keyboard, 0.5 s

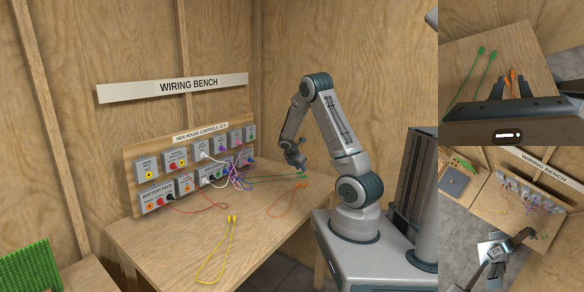R 414 541 1209, 47 82 32, 55 1 -83, 31. Base. Camera 658, -2 31 95, 100 5 0

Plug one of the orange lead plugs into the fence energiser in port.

> d18 f52 w6 e3
